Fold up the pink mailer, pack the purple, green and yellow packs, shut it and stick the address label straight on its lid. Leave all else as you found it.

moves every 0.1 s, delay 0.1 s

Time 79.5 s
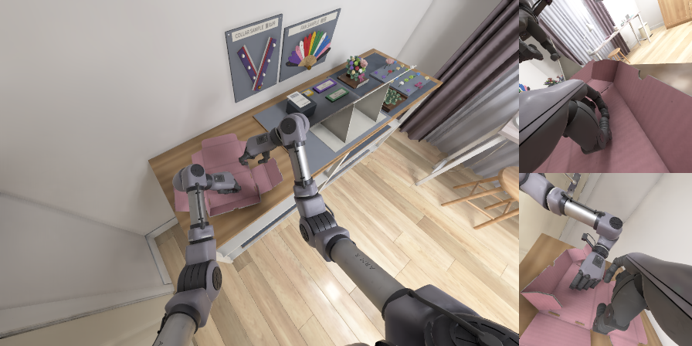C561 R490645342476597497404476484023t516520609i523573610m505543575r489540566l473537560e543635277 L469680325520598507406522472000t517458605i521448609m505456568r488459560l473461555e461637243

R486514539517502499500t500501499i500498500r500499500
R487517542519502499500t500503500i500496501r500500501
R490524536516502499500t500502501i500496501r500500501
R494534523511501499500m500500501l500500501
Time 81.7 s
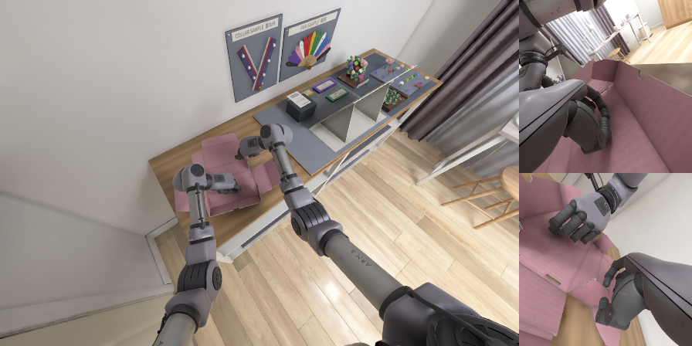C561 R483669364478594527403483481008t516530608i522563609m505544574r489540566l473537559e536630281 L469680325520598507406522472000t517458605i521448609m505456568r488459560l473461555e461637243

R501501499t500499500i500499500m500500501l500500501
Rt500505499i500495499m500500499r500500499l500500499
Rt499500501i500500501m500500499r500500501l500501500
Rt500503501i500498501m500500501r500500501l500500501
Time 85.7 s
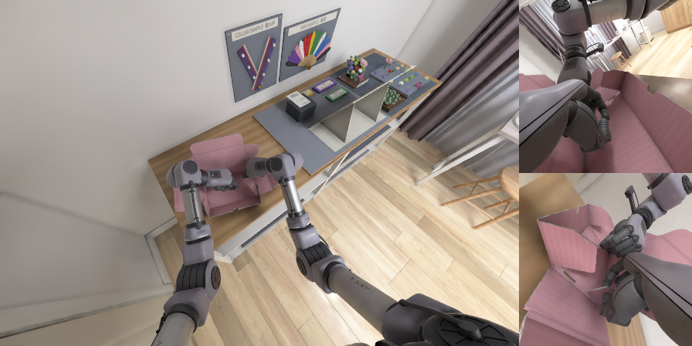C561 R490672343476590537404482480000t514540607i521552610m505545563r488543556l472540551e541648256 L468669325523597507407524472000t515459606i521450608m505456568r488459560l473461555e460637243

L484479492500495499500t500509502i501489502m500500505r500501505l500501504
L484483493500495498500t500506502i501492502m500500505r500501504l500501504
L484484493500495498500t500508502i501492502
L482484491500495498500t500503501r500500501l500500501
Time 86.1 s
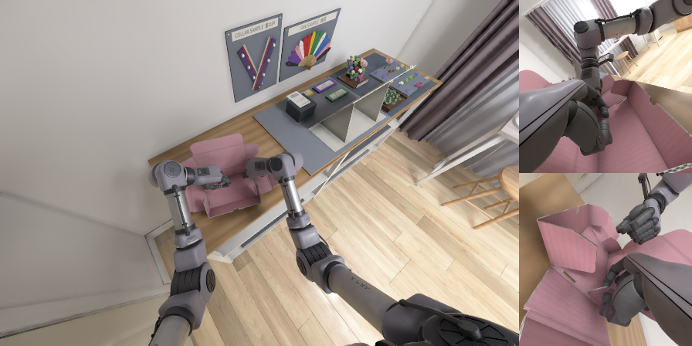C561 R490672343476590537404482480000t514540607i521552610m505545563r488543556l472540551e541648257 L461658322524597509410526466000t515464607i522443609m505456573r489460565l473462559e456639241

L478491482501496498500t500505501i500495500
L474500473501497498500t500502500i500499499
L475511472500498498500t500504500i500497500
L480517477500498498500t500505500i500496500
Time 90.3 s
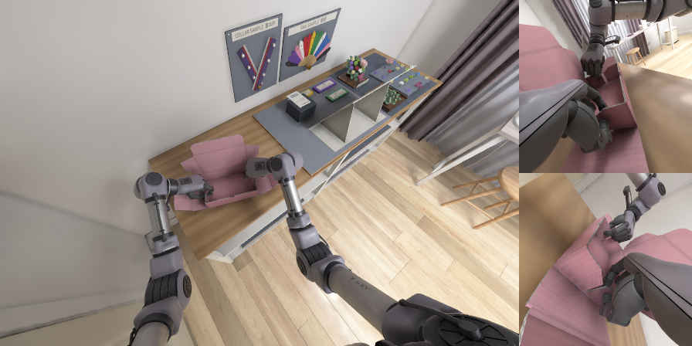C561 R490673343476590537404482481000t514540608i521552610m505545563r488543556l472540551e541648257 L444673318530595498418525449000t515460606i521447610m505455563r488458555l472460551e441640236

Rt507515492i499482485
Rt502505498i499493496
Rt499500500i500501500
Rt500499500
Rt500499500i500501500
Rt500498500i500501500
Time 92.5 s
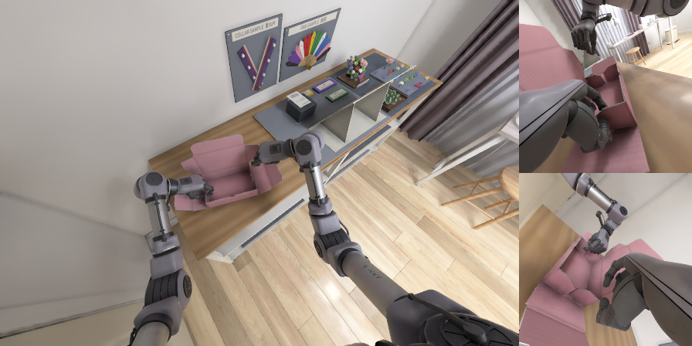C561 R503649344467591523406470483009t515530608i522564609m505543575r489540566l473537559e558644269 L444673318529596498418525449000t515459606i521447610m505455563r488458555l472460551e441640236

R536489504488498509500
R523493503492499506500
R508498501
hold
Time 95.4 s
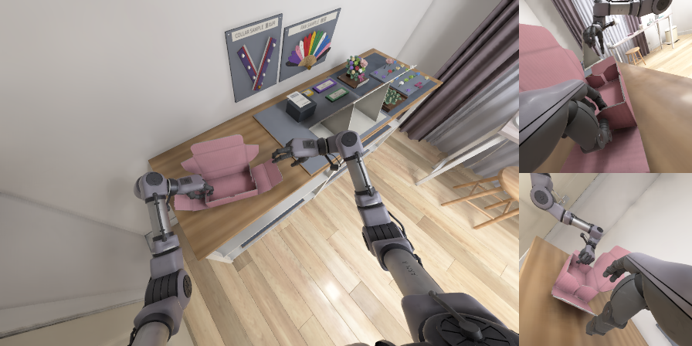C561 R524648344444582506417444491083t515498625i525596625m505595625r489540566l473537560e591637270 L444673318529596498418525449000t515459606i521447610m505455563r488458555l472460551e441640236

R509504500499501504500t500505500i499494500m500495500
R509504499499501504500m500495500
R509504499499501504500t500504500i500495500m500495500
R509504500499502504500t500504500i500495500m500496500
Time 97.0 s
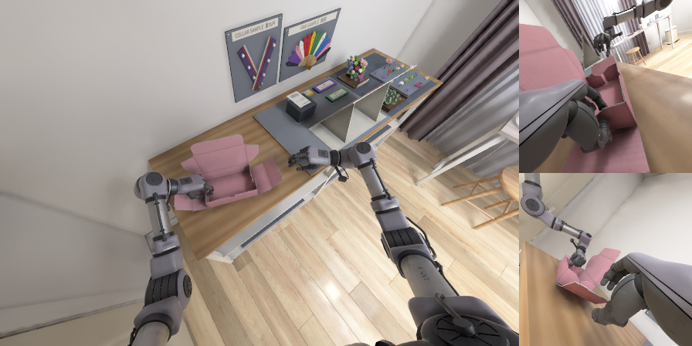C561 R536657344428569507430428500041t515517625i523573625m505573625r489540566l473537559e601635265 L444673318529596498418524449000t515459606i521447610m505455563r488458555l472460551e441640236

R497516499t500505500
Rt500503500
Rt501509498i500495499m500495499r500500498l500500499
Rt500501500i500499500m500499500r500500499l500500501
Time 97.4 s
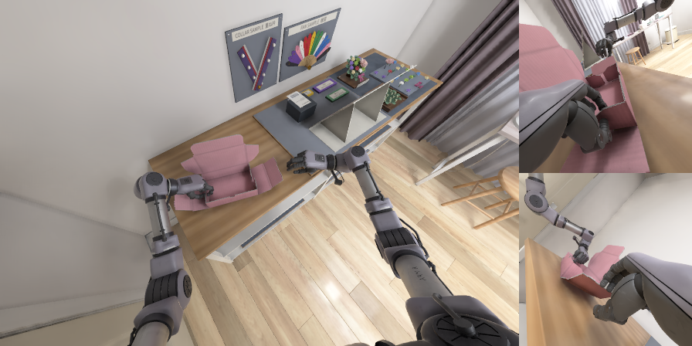C561 R534663344428569507431428499032t515522625i523570625m505570625r489540566l473537559e598637266 L444673318529596498418524449000t515459606i521447610m505455563r488458555l472460551e441640236

Rt500501500i500501500m500501500r500501500l500500501
Rr500500501
Ri500501500m500501500
R500500500
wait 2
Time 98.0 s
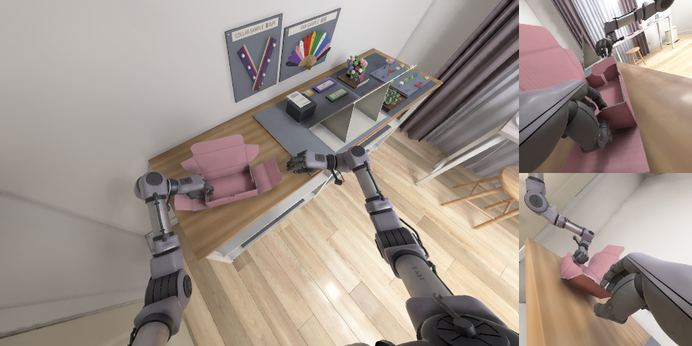C561 R534663344428569507431428499030t515525624i522569625m505569625r489540566l473537560e598637266 L444673318529596498418524449000t515459606i521447610m505455563r488458555l472460551e441640236

hold
R495510500
R490519500500499499500
R484518498
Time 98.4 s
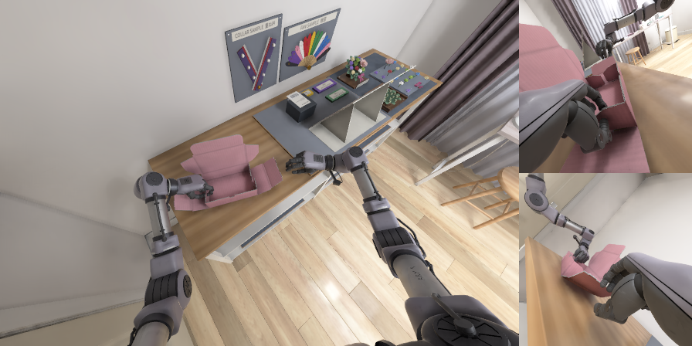C561 R534665345428569507431428500030t515525624i522569625m505569625r489540566l473537560e597638266 L444673318529596498418525449000t515459606i521447610m505455563r488458555l472460551e441640236

R481509496500499499500t500499500i500501500m500501500
R480498495500498500500
R480489494500497502500
R480484494500497503500t500499500
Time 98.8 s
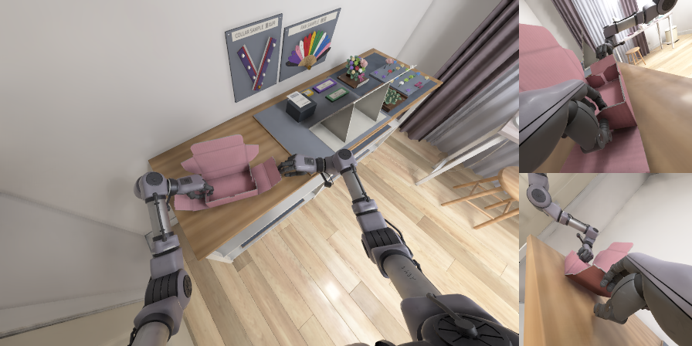C561 R524668343428569505431428498031t515524624i523570625m505570625r489540566l473537560e590641266 L444673318529596498418524449000t515459606i521447610m505455563r488458555l472460551e441640236

R479484494500497503500t500498500i500502500m500502500
R478486493500498503500m500503500
R478489493501500503500t500498500
R477490492t500498500i500502500m500504500
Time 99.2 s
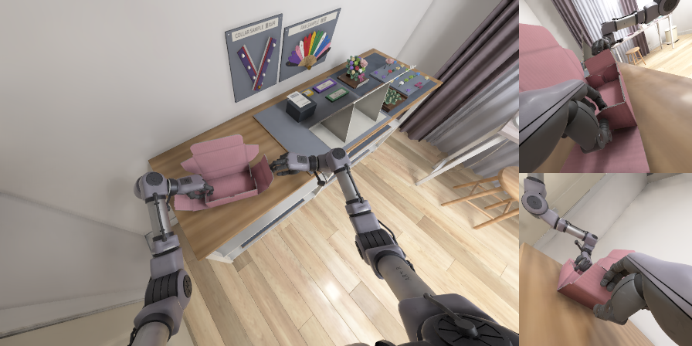C561 R515661340425566503434425495034t515522624i523572625m505571625r489540566l473537560e586642265 L444673318529596498417524449000t515459606i521447610m505455563r488458555l472460551e441640236

R476490492501500502500t500498500
R476494492502499501500t500496500i500505500m500503500
R476498492503499499500t500498500m500501500
R475501492503498497500t500495500i501508500m500503500
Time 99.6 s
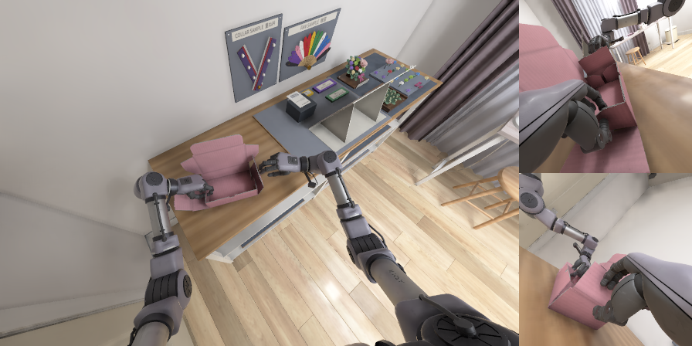C561 R506658337423564504436424493038t515520624i523573625m505575625r489540566l473537560e580646263 L444673318529596498418524449000t515459606i521447610m505455563r488458555l472460551e441640236

R476503492503498495500t500498500i500505501m500501500
R476507493504499493500t500495500i501507500m500504500
R478510493505500492500t500498500i500504500m500502500
R483512494506501489500t500495500i501508500m500505500
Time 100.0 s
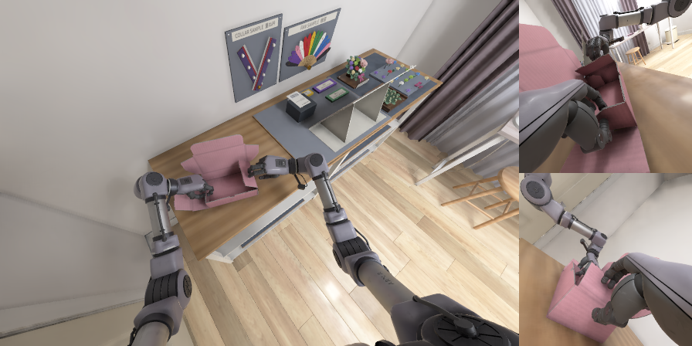C561 R494660334429570506430430487048t515516624i523580625m505578625r489540566l473537560e570649261 L444673318529596498418524449000t515459606i521447610m505455563r488458555l472460551e441640236

R489513495507502487500t500498500i500504500m500501500
R493514496508502486500t500498500i500503500m500502500
R496513497508502486500t500502500i500501500
R498512498507501488500t500509499i500496500m500497499r500500499l500500499
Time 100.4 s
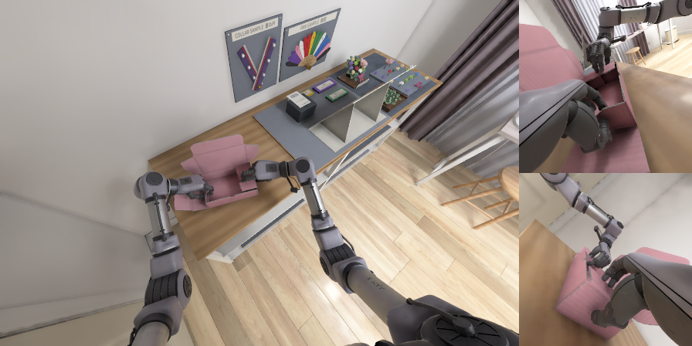C561 R490666333443581516418446482055t515513624i524585625m505581625r489540566l473537560e560651256 L444673318529596498417524449000t515459606i521447610m505455563r488458555l472460551e441640236

R500512499506501490500r500500498l500500498
R501509500504501491500m500496500r500500497
R502507500503500493500t501504500i500496500m500496500l500500498
R502506500502500494500t501503500i500496500m500496500
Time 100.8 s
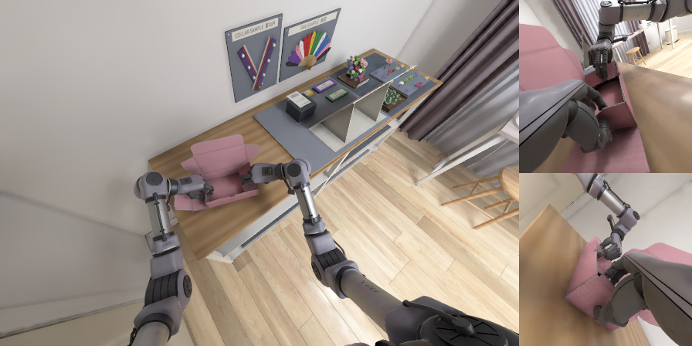C561 R490670333455586524411459480044t515521623i524582625m505578624r489540564l473538558e553652253 L444673318529596498418524449000t515459606i521447610m505455563r488458555l472460551e441640236

R502506500502500494500t501503500
R501505500502500492500t500504500i500497500m500496500
R502506500503501489500i500497500
R501507499503501486500t500503500i500497500m500497500
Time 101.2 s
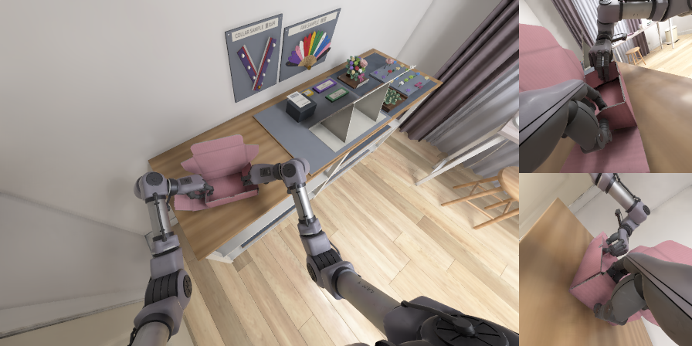C561 R491672333464589527407470479037t516524624i523578625m505575624r489540562l473537557e549651252 L444673318529596498418524449000t515459606i521447610m505455563r488458555l472460551e441640236

R501508499502500486500t500503500i500496500m500496500r500500501
hold
R502506499499500498500t500503500i500497500m500496500
R503506499499500502500t500503500i500497500m500496500
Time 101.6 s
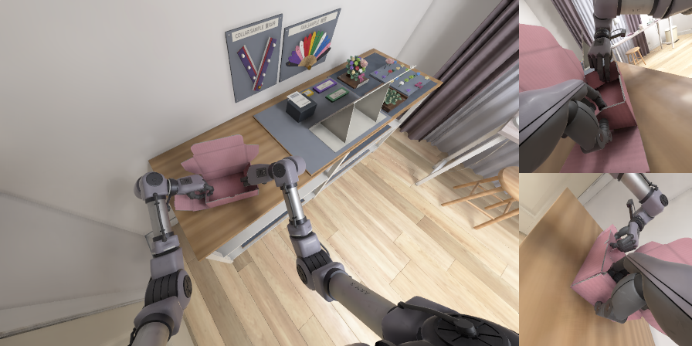C561 R492672334477592531404483478031t516528624i523575625m505573624r489541560l473537557e541650251 L444673318529596498417524449000t515459606i521447610m505455563r488458555l472460551e441640236

R503505499498500503500l500501499
R504505500498500503500t500503500i500497500m500496500
R504505500498500504500t500504499i500497499m500495499
R504505500498500505500t500505499i500496500m500494499
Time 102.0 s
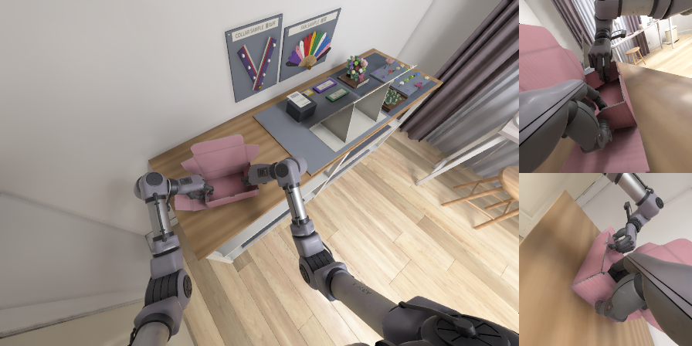C561 R492672334474592530405480478029t515529624i523574625m505572625r488541561l473538556e543650252 L444673318529596499418524449000t515459606i521447610m505455563r488458555l472460551e441640236

R504505500497500505500t500507498i500495499m500493498
R505504501497500505500t501508498r500499501
R505504501498501505500t501510497i500495499m500493498r500499500
R505504501498501506500t501510497m500493498
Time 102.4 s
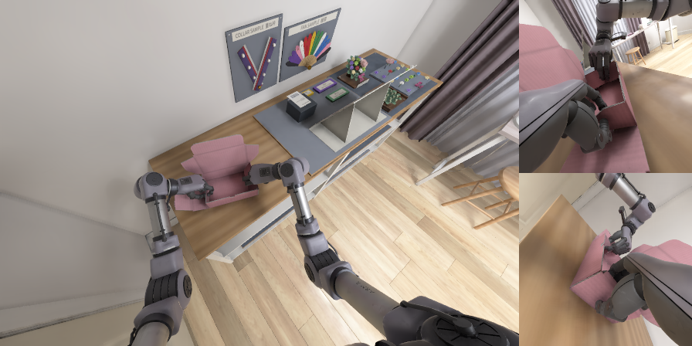C561 R492672334466590528407472478025t515530624i523571625m505570625r488542562l473538556e547651252 L444673318529596498418524449000t515459606i521447610m505455563r488458555l472460551e441640236

R505503500498500506500t501511497i500496500m500492498l500500499
Rt501511497i500496499m500492497
Rt501511497i500495499m500491497r500500499
Rt501511497i500495499m500490497l500500499
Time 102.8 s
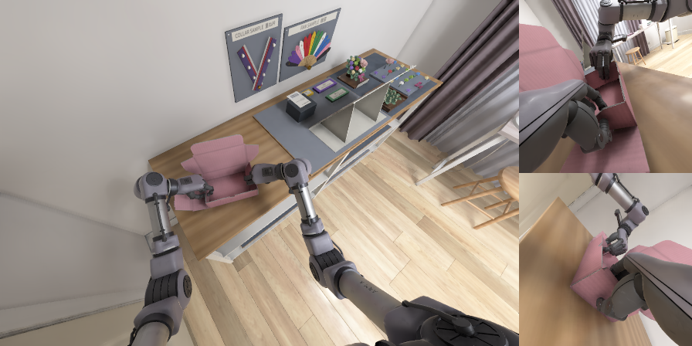C561 R493672334461588527408466478019t516534623i522568625m505568625r488541562l473538555e551652253 L444673318529596498418524449000t515459606i521447610m505455563r488458555l472460551e441640236

R502502499498500502500t501512496i500495499m500489496
R503503500497500508500t501514495i500494499m500489496r500499499
R504503500496500513500t502515495m500488496r500499498
R504502500497501511500t502517495i500494499r500500498
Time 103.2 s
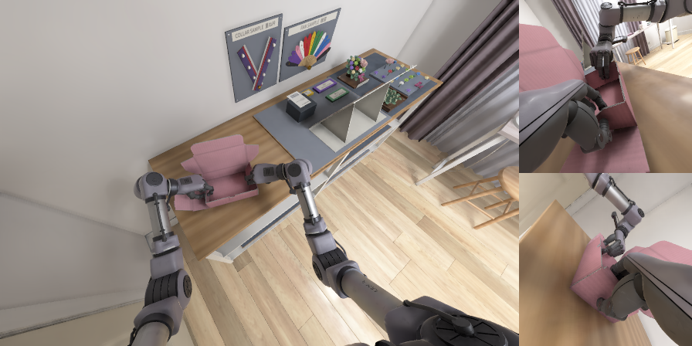C561 R493672334455586525411459479017t515535623i522566625m505567625r488542561l473538555e554652253 L444673318529596498418524449000t515459606i521447610m505455563r488458555l472460551e441640236

Rt503517494i500493498m500486494l500501499
Rt503517494i499491498m500484493
R501501500499500500500
R500500500498499495500t504519493m500483493r500500499
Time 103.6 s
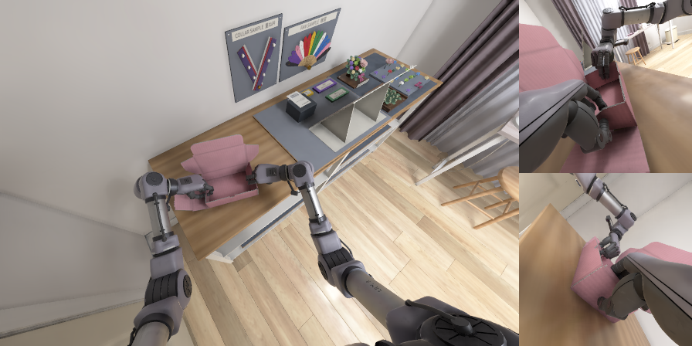C561 R493672334450583524414454480015t514536622i522566625m505567626r488542560l472539554e558652253 L444673318529596498418524449000t515459606i521447610m505455563r488458555l472460551e441640236

R500500500498498491500t504520492i499491497m500483492l500500499
R499501500497498489500t504521491i499489496m500481491r500500499
R499502500496498488500t504523490i499489496m500481491
R498503501494498488500
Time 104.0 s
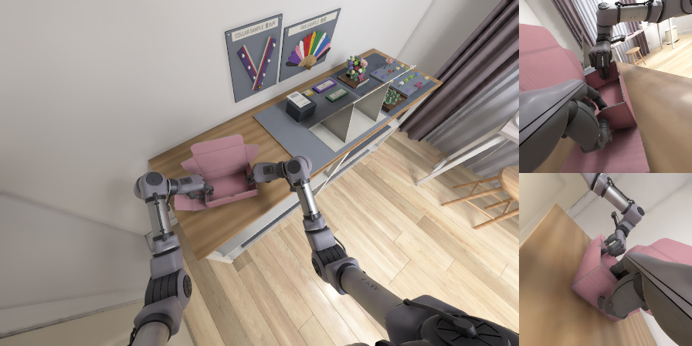C561 R493672334461590521409465479011t515537622i522563624m505564625r488542558l472539553e553651255 L444673318529596498418524449000t515459606i521447610m505455563r488458555l472460551e441640236

R498504501492498488500t504525489m500483492
R498505501491498489500t505526488i500493498r500500499l500500499
R498506500490498489500t505527487i500494499m500486493
R497507500490498488500t505528486i500493498m500485492
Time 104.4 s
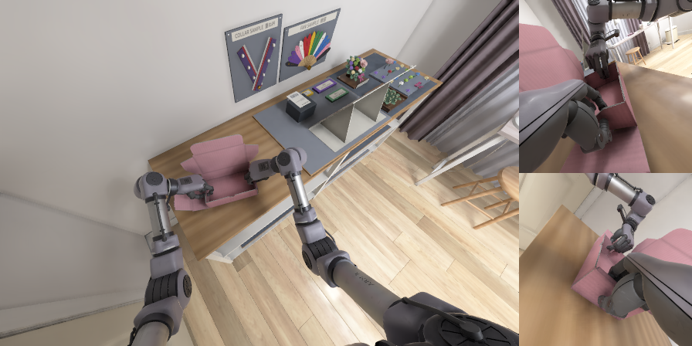C561 R493672335475596512405478478004t515539623i521558623m505559624r488542557l472539552e546647260 L444673318529596498418524449000t515459606i521447610m505455563r488458555l472460551e441640236

R497507500489499488500t506531485i500493498m500484492
R497507500488499489500t505532484i499488496m500485493r500500501l500501499
R498508500488500489500t506533482i499488495m500484492r500500501
R498508499489500489500t506534482i499488495
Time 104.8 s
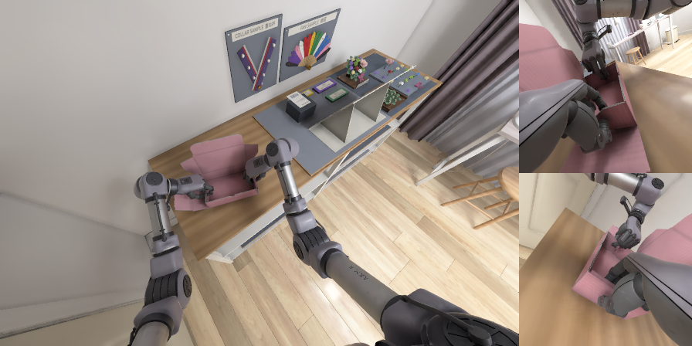C561 R493672335491600501403491477004t514538623i521556623m505557624r488543555l472540551e538642266 L444673318529596498418524449000t515459606i521447610m505455563r488457555l472460551e441640236

R498509499489501488500
R498509499489501487500r500500502
R499509498489501488500
R500509498491501492500
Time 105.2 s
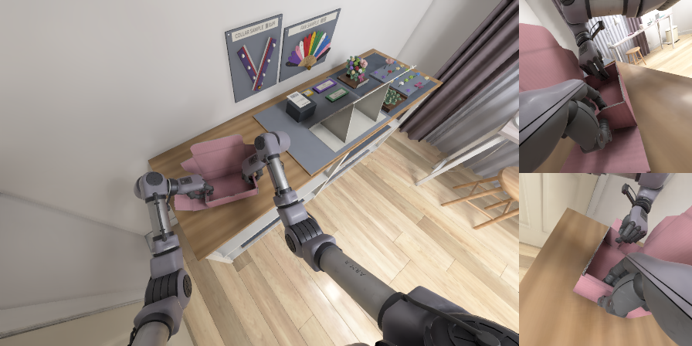C561 R492671335507599492403505477004t514537624i521555623m505556623r488543553l472540551e532636271 L444673318529596498418524449000t515459606i521446610m505455563r488457555l472461551e441640236

hold
hold
R502508497498502502500 L501506496500500499500t503485492i499516488
R503506497501502506500 L501504496502501500500t501495498i500506497
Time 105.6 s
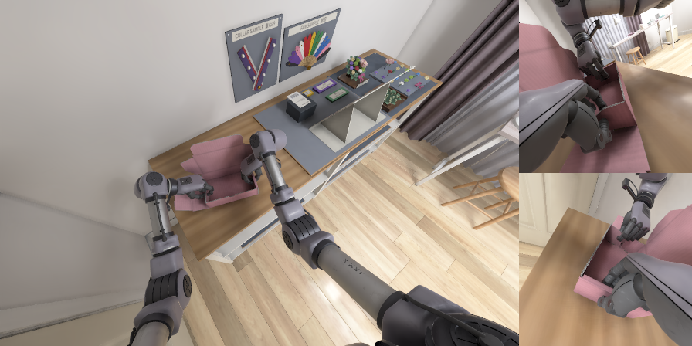C561 R492671335511599490403509477004t514537624i521555623m505556623r488543553l472540551e530634273 L444673318529596499418525449000t515459606i521447610m505455563r488458555l472460551e441640236

R503505496503501508500 L501501496503501501500t500501500i500501500
R503504496504500508500 L501499496504501501500i500501500
R502504496 L500497497505501501500i500500499
L499493499505501500500t500499500
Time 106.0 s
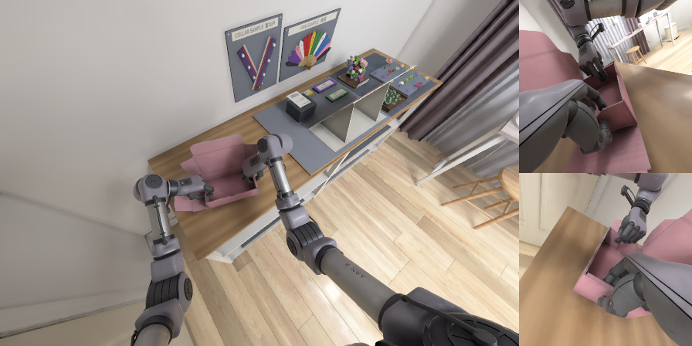C561 R493671335501600497403500477003t514537624i521555623m505556623r488543556l472540551e533638269 L444673318528596504417526451000t515461606i521446610m505455563r488458556l472460551e441642235

R500503499499501501500 L498478502504502499500t500501500i500499500
L496462502503502498500i500499500
L488457501503502496500t500504500i500495500
L478463497504501494500t501509501i501491499m500501505r500502504l500501503
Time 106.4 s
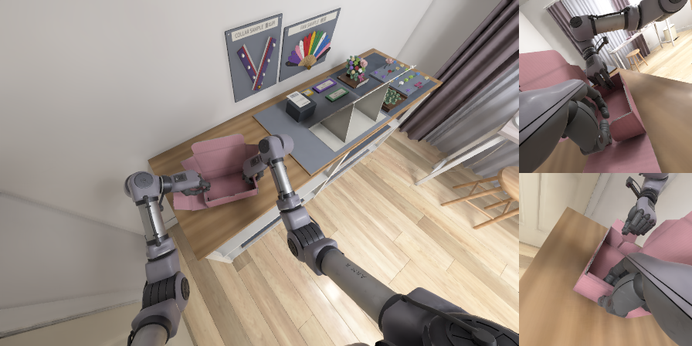C561 R493671335500600497403499477003t514538623i521555623m505557624r488543556l472540551e534639269 L443663318529595508416530455000t515462607i522445610m505455563r488458556l472460551e439641235

L467471494506500493500t501509502i501491500m500502507r500503506l501502505
L460480491507499492500m500502508r500502508l500502506
L456484489507499491500i500498500m500500506l500501505
L459486489507499492500m500499504r500500504
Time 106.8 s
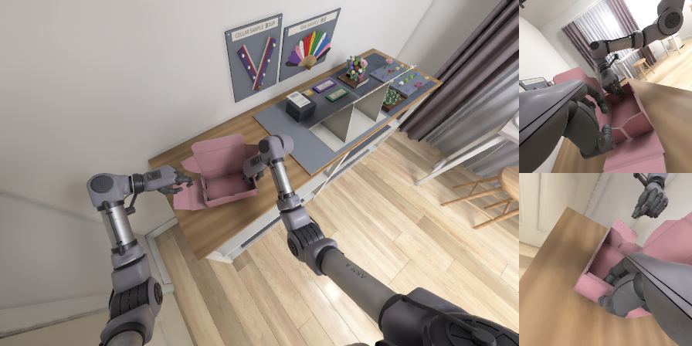C561 R493671334500600497403499477003t514538623i521556623m505557624r488543556l472540551e534639269 L428649316539590517420543458009t516471608i522435610m505457571r489460563l473462557e423638231

L474492493505499495500l500500502
L491498498m500500502
Lm500500501r500500501
L501501500
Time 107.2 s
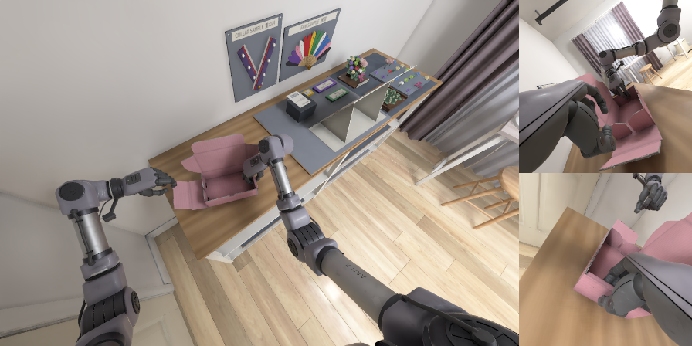C561 R493671334500600497403499477003t514538623i521556623m505557624r488543556l472540551e534639269 L419645314544587523423550460010t516471609i522435610m505457574r489460565l473463559e412634226

hold
hold
hold
L501502499
hold
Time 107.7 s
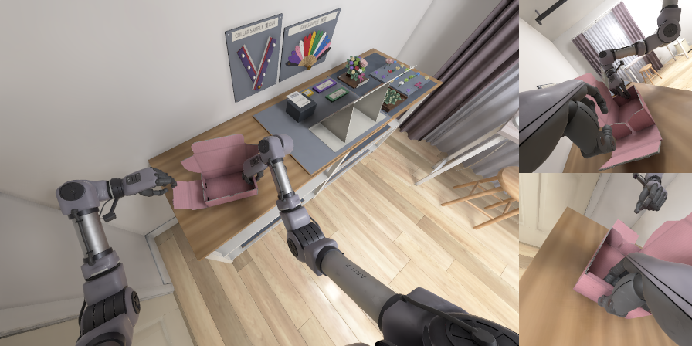C561 R492671334500600497403499477003t514538623i521556623m505557624r488543556l472540551e534639269 L419646314544587523423550460010t516471609i522435610m505456574r489460566l473463559e412634226

hold
Rt506534482i499488495m500484491
hold
Lt500501501i500499502m500500501
Lt499507508i501491511m500499512
Lt499521515i502475516m500486535
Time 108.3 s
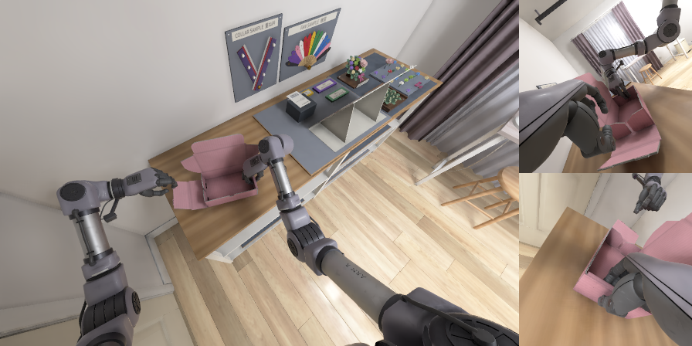C561 R492672334500600497403499477003t514538623i521556623m505557624r488543556l472540551e534639269 L420646314544587523423550460010t516471609i522435610m505456574r489460566l473463559e412635225

Lt500531514i503466512m500463546
Lt501532506i503471503m500443537
Lt501522500i501486499m500456517
Li501494498m500474502
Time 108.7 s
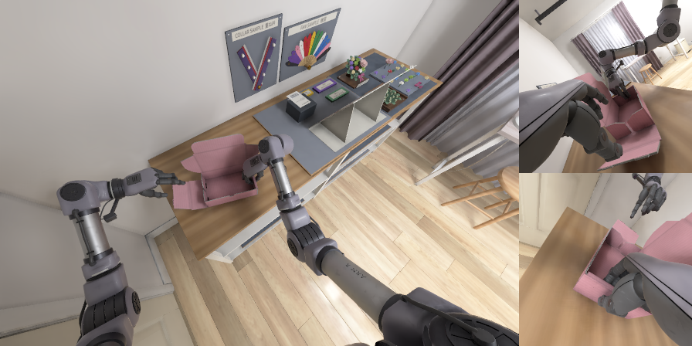C561 R492672334500600497403499477003t514538623i521556623m505557624r488543556l472540551e534639269 L420646314544587523423550460075t515502625i525400626m505423623r489460566l473463559e412635225

Lm500488499
Li500498500
L498501499500499499500t500498501i500501501m500499500
L495503497501499498500
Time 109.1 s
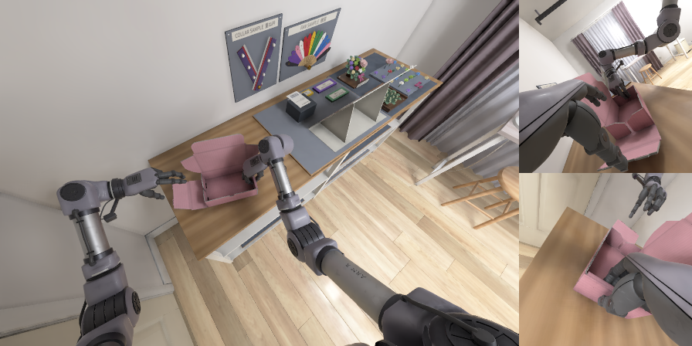C561 R492672334500600497403499477003t514538623i521556623m505557624r488543556l472540551e534639269 L420646314544587523423550460096t515512623i526395624m505396625r489460566l473463559e412635225

L493505496502499498500t500495501i499505501m500504500
L492505495502498498500i500504501
L492505495502498497500t500486503i499509502m500508501r500499498l500500499
L492505496503498497500t500497501i500502500m500502500r500499500l500500501
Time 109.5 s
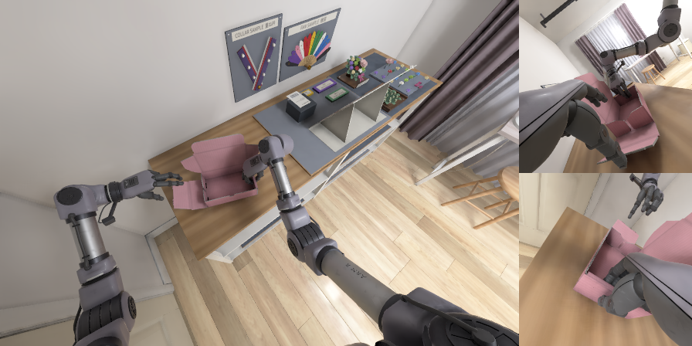C561 R492672334500600497403499477003t514538623i521556623m505557624r488543556l472540551e534639269 L417647312546585526425553460095t515509624i525399626m505398625r489460566l473463559e410635222

L492504496503498497500t500498500i500503500m500504500r500500501
L492505495502499497500i500501499m500502500l500500501
L492505496502499498500i500503499m500505500
L492504496502498498500i500503500
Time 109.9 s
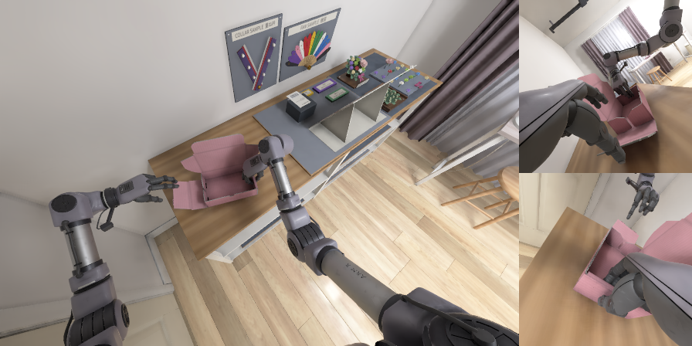C561 R492672334500600497403499478003t514538623i521556623m505557624r488543556l472540551e534639269 L414649311549582530429558460085t515504625i525404626m505403625r489460566l473463560e407635219

L492504496502498497500t500498499i500504500m500504500
L492505496502498497500t500497500i500504500m500504500
L492505496502498497500t500496500i500504500m500505500
L493504495502499498500t499496500i500504500m500504500
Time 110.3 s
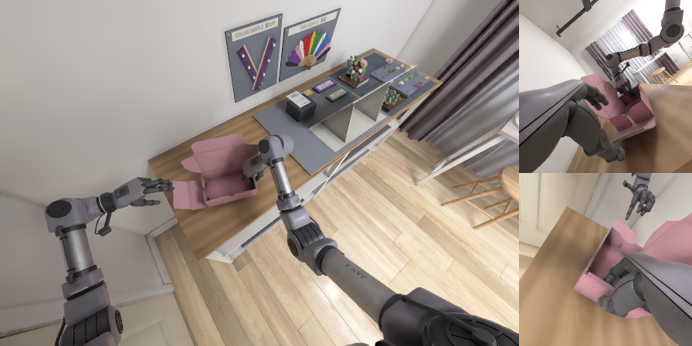C561 R492672334500600497403499477003t514538623i521556623m505557624r488543556l472540551e534639269 L410651309551579534432562460078t516501625i525408626m505408626r489460566l473463560e405634215

L492504495502499498500t499493500i500505500m500505500
Rt506533483 L492504496502498497500t500497500
L492504496502498497500t500495500i500504500m500505500
L492504496502498498500i500504500m500504500
